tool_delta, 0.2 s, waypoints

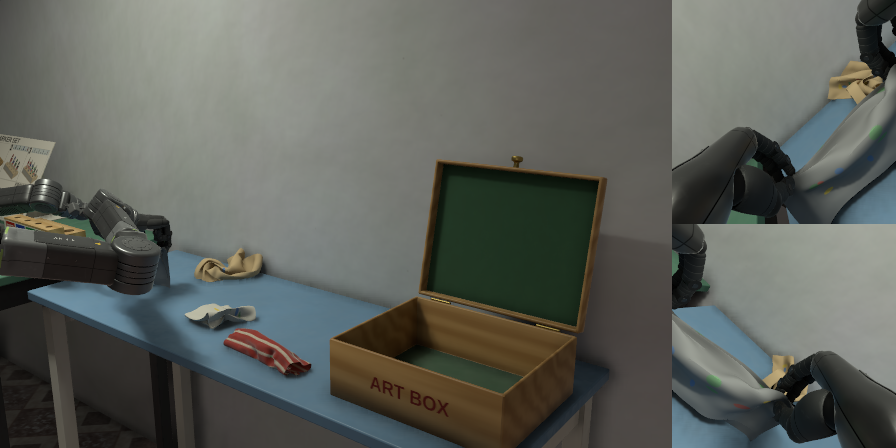R -460 510 1742, 23 94 27, 48 -35 81, 0, tips 17 45 121, 24 60 125, 6 59 125, -10 42 56, -22 42 51. L -615 514 1866, 22 94 27, -70 34 -63, 0, tips 17 -46 121, 23 -59 125, 5 -55 124, -10 -43 56, -22 -42 51. Base. Camera 615, 0 25 97, 100 1 0

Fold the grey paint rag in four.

R503485505497500500501t500510496i498491497m500493497r499500500l501499500 L502514504503499500500t500489495i499508497m500506497r500500500l500500500 B500500500
